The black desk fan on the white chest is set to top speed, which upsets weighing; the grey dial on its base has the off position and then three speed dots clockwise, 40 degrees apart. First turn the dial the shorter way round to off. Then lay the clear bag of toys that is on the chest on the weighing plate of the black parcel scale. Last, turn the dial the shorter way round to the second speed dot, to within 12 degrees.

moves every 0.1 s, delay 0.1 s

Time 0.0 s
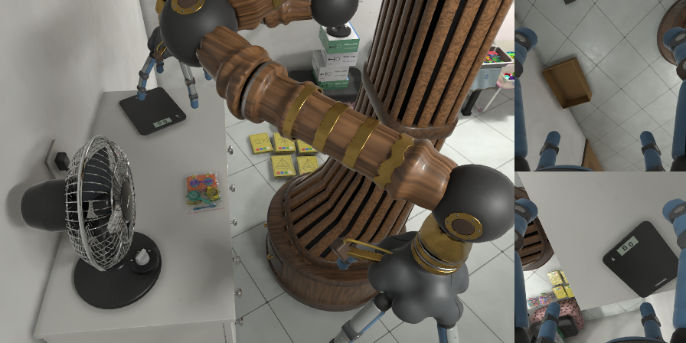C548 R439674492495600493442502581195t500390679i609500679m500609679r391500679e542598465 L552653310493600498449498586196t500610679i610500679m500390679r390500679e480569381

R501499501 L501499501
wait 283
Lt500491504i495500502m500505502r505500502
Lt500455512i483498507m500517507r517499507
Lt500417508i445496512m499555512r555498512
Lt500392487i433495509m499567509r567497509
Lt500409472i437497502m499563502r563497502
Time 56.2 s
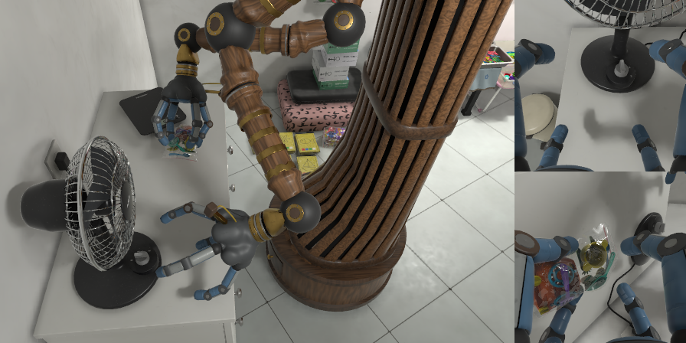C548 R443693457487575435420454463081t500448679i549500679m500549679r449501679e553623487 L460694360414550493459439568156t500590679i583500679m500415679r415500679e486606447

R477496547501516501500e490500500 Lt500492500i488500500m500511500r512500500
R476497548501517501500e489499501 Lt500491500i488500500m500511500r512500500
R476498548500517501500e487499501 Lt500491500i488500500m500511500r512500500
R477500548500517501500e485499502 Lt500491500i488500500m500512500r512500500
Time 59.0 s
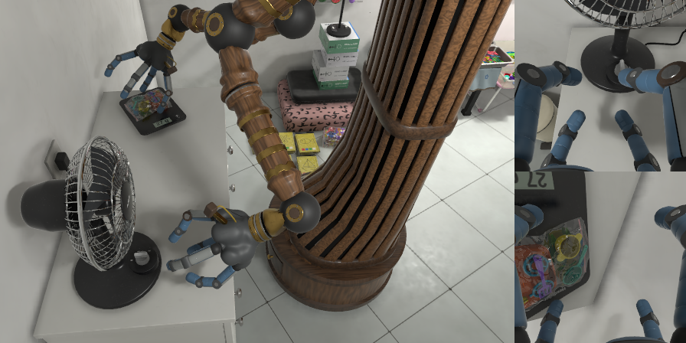C548 R396700520441570459419450530180t500399679i599500679m500599679r399500679e524623496 L460694360414550493459439568072t500546679i546500679m500455679r455500679e486606447

hold
hold
hold
hold
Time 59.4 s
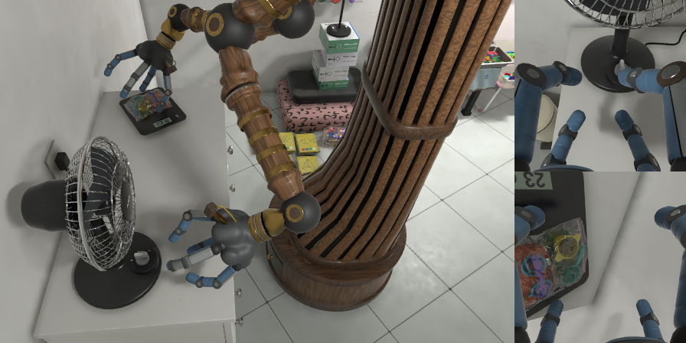C548 R396700520441570459419450530180t500400679i599500679m500599679r399500679e524622496 L460694360414550493459439568072t500546679i546500679m500455679r455500679e486606447

hold
hold
hold
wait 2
R505490504 L498499509500499501500
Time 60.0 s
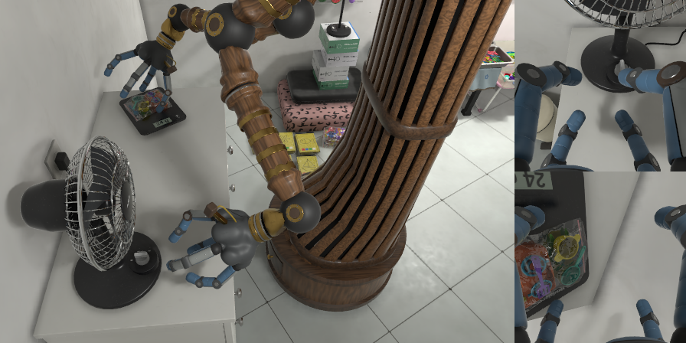C548 R396700520441570459419450530180t500400679i599500679m500599679r399500679e524622496 L460694360414550493459439568072t500546679i546500679m500455679r455500679e486606447

R510480507 L496500518500497501500
R513475510 L495499523500496502500
R515475513r501500500 L493499526499497502500
R517477521e502500500 L492501525499496502500
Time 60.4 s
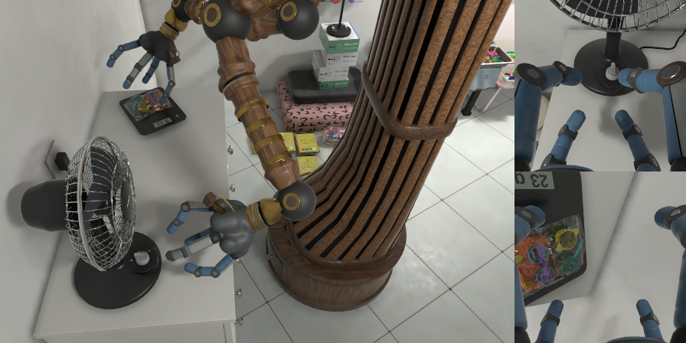C548 R402690524441570459419449531180t500400679i599500679m500599679r400500679e527622494 L458694368413548488457438566072t500546679i546500679m500454679r455500679e483602455

R518480530e499503505 L490501525500496503500
R520483538e498507512 L488503523500495503500
R521485543e497510517 L486504520499494504500e508498529
R522485545e495510519 L486504514499494504500e518508534
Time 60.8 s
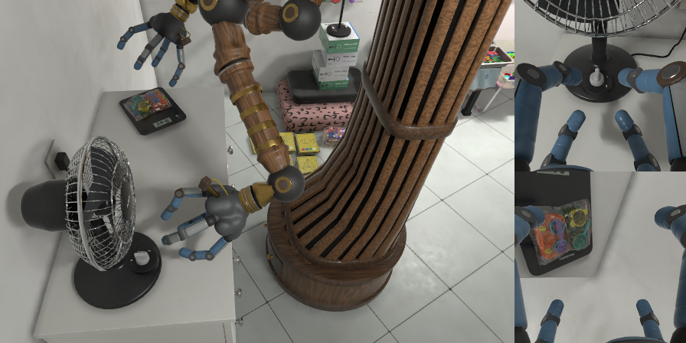C548 R410682539441570459419449530180t500400679i599500679m500599679r400500679e528625497 L452696378412543481455437563072t500546679i546500679m500454679r455500679e483598464

R521486544e494510520 L488504510500495503500e516509526
R517489534e494508518 L493503504500497502500e508504513
R511493522 L498501501
R506496511
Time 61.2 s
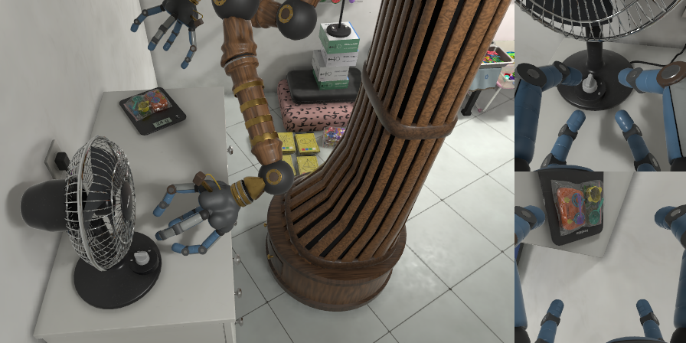C548 R417677555441569459419450530180t500400679i599500679m500599679r400500679e526628504 L448697380412540477454435561072t500546679i546500679m500454679r455500679e488600471

hold
hold
hold
hold
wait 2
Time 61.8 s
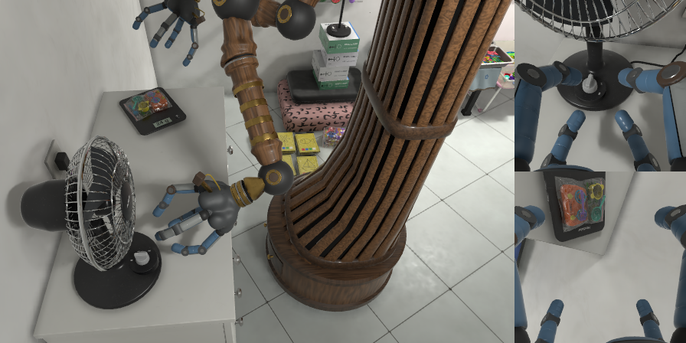C548 R417677556441570459419450530180t500400679i599500679m500599679r400500679e526629505 L448697380412541477454435561072t500546679i546500679m500454679r455500679e488600471

R501499499
hold
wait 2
L497501501t500495500i494500500m500505500r506500500
L492504501t500489500i489500500m500511500r512500500
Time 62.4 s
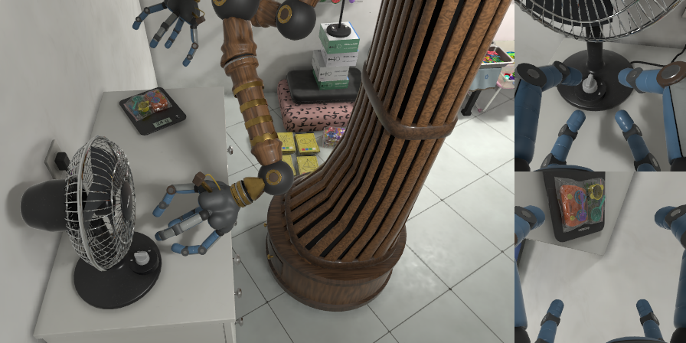C548 R417677555441570459419450530180t500400679i599500679m500599679r400500679e526629505 L448697380412541477454435561071t500545679i546500679m500455679r455500679e488600471

L491505501t500488500i488500500m500512500r513500500e503502502
L492505501t500488500i487500500m500512500r513500500e506505505
L492504501t500488500i487500500m500512500r513500500e507506506
L492504501t500488500i487500500m500512500r513500500e507505505
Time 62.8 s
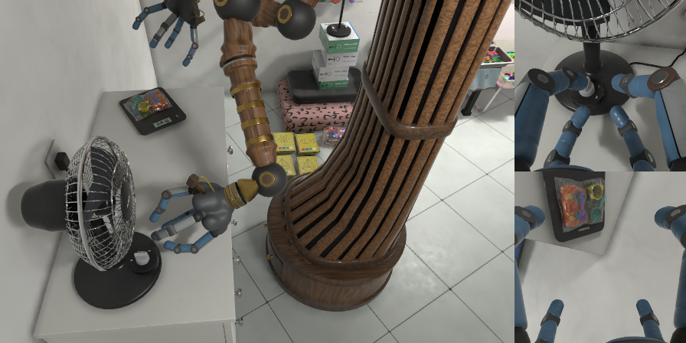C548 R417677555441570459419450530180t500400679i599500679m500599679r400500679e526629505 L443700380412541477454435561044t500531679i532500679m500468679r469500679e490602473

L491504502t500489500i488500499m500513500r507500499e504503502
L492504502t500495500i493500499m500506500r507500499
L492505501i498500499m500503499r502500499e502503501
L491504501t500494497i491500496m500509495r511500496e506505503
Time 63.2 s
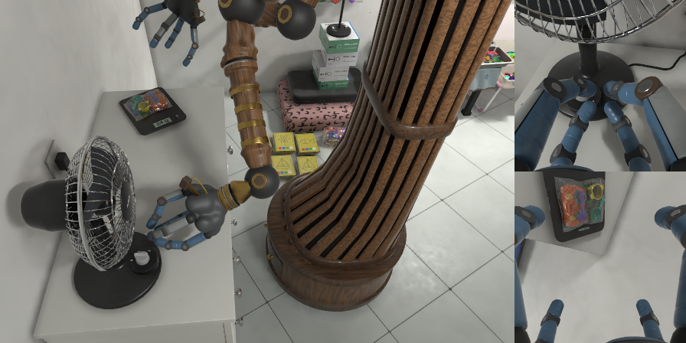C548 R417677555441570459419450530180t500400679i599500679m500599679r400500679e526629505 L439702381412540477454435561021t500520679i519500679m500479679r479500679e491604473

L491504500t500498500i499500500m500502500r502500500e508506503
L491504500t500495498i493500497m500507497r507500497e507506502
L490504499t500491495i487500493m500513493r513500493
L490504498t500502501i502500502m500498502r498500502
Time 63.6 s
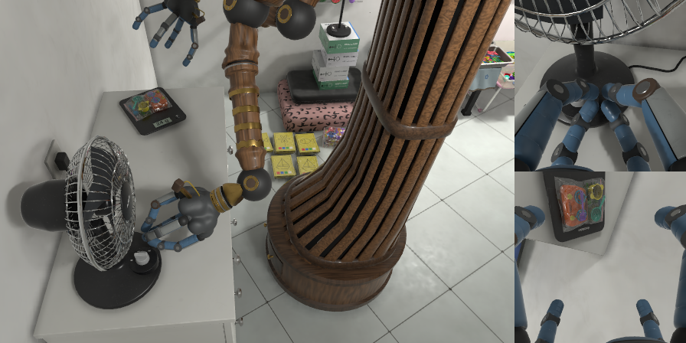C548 R417677555441570459419450530180t500400679i599500679m500599679r400500679e526629505 L435704381411541477455435561010t500515677i514500677m500485677r486500677e494606474

L494503495m500494503r494500503
L498501493m500494503
L501500493i503500501
L503500493
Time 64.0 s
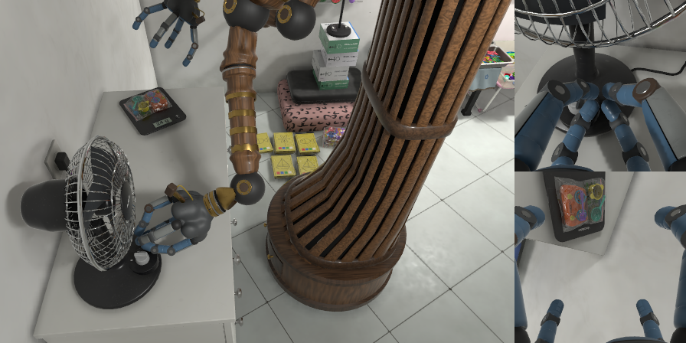C548 R417677555441570459419450530180t500400679i599500679m500599679r400500679e526629505 L432706378412541477454435561016t500518679i517500679m500482678r483500678e494607472

L504500493
L504500493
L505500493
L506500493m503496502
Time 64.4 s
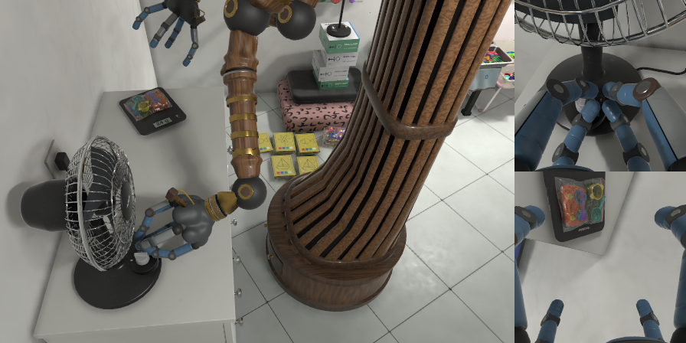C548 R417677555441570459419450530180t500400679i599500679m500599679r400500679e526629505 L433706376411541477455435561013t500518679i518500679m497485677r482500679e494609470

L506499493m505494503
L506498494m506493504
L505498496
Lm504494503
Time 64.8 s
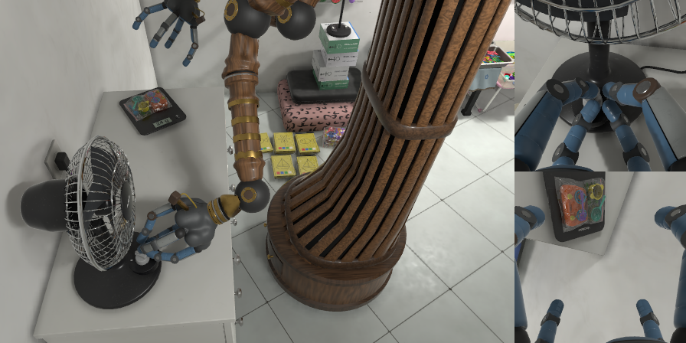C548 R417677555441570459419450530180t500400679i599500679m500599679r400500679e526629505 L435706374412541477454435561015t500518679i518500679m499484678r482500679e495609469

L501499499m504494503
hold
hold
L500499499
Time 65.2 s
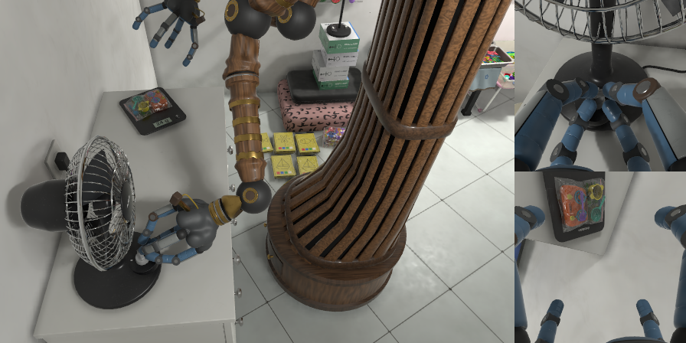C548 R417677555441570459419450530180t500400679i599500679m500599679r400500679e526629505 L436706373412541477454435561018t500518679i518500679m502481679r482500679e495610469

L499499498m500497501
L497499497
L496500497
L495499497m501496502
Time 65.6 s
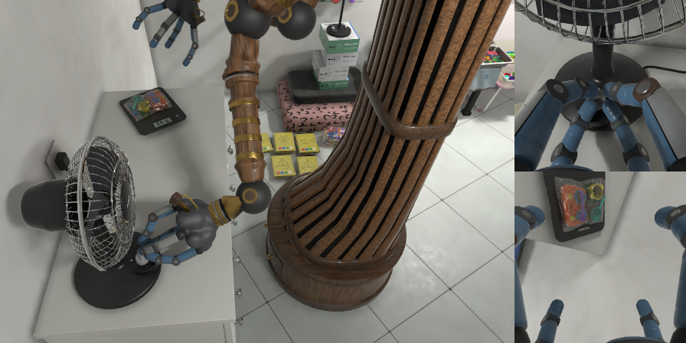C548 R417677555441570459419450530180t500400679i599500679m500599679r400500679e526629505 L435706372412541477454435561017t500518679i518500679m500482679r482500679e494610468

L496499497
L497500498
Lm500497502
hold
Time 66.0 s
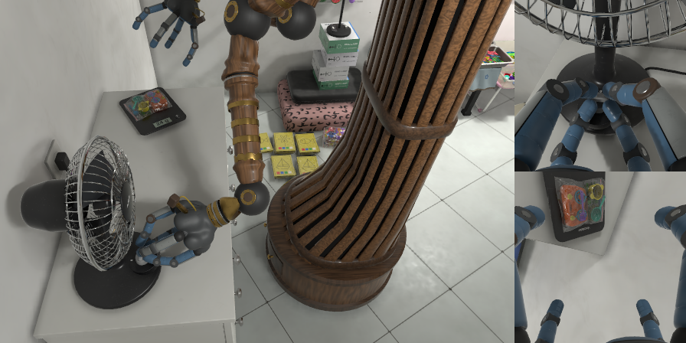C548 R417677555441570459419450530180t500400679i599500679m500599679r400500679e526629505 L435705371412541477454435561017t500518679i518500679m501482679r482500678e494610467

Lr500499501
Lm499497502
hold
L501500500
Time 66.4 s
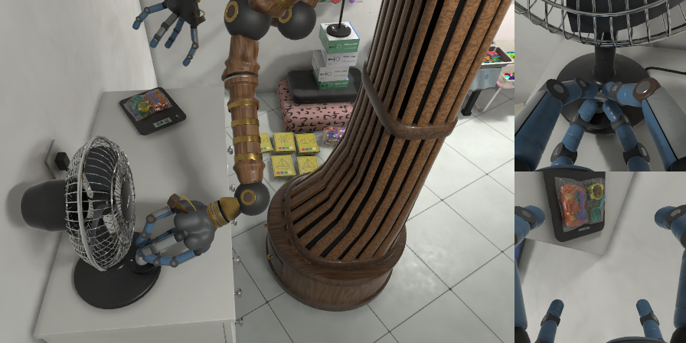C548 R417677555441570459419450530180t500400679i599500679m500599679r400500679e526629505 L435705371412541477454435561017t500518679i518500679m501482679r482501679e494610467

L507499501
L514497502
L520494503m498498501
L523490505t500506500i506500500m499496499r494500500
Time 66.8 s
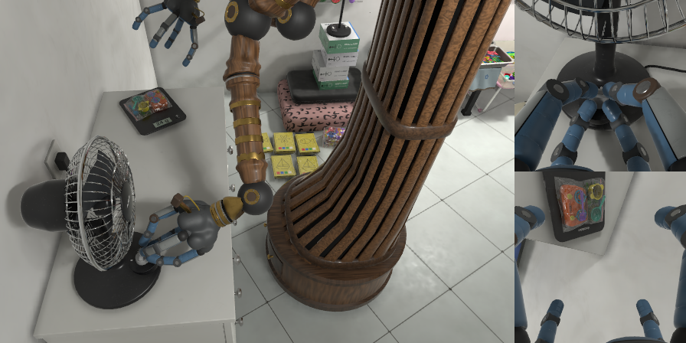C548 R417677555441570459419450530180t500400679i599500679m500599679r400500679e526629505 L439705372412541477454435561019t500518679i518500679m500479681r482500679e495610469

L525488506t500511500i512500500m500491498r489500499
L525486505t500516500i516500500m501486498r484500499
R500500500 L525485504t500517500i518500500m500483499r482500500
L525484503t500517500i519500501m500482501r481500501
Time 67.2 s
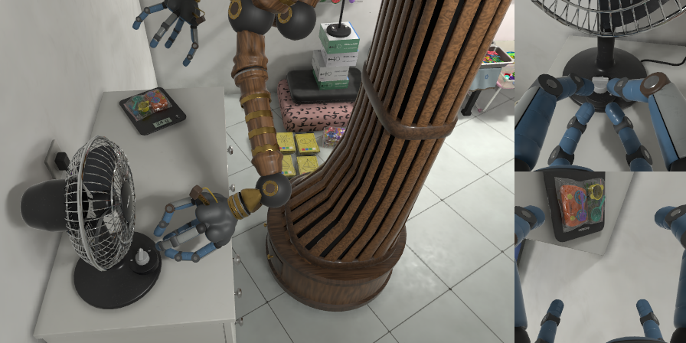C548 R417677555441569459419450530180t500400679i599500679m500599679r400500679e526629505 L449699374412541477454435561043t500532679i530500678m500470678r470500678e497609474

L525485503t500517500i519500501m500481501r481500501
L522485503t500518500i519500500m500481500r481500500
L518487503t500518500i519500500m500481500r481500500
L512492502t500518500i519500500m500481500r481500500
